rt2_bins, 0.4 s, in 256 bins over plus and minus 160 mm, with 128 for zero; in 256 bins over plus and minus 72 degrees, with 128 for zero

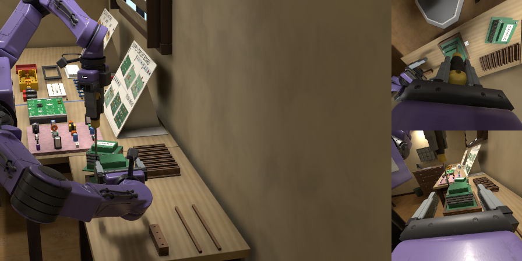R 379 -99 922, 2 100 0, 100 -2 0, 94. L 344 42 1033, 0 0 -100, 60 80 0, 32. Base. Camera 120 -1618 1591, 28 90 -35, 96 -29 2

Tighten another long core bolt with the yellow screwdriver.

0 128 128 128 128 128 128 0 127 128 128 128 128 67 255 128 128 128
